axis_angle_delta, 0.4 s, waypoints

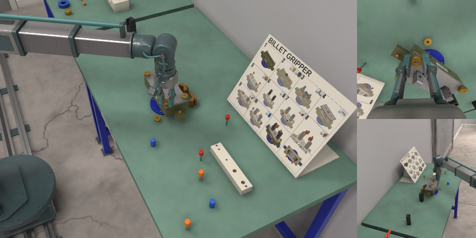R 676 -455 108, 0 0 -100, -63 78 0, 23. Base. Camera 273 -1321 1027, 32 61 -73, 89 -46 0

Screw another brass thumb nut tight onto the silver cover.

position: 0.0 0.0 0.0; rotation: 0.00 0.00 -1.00 11.4; gripper: 0.0
base: 0.0 0.0 0.0
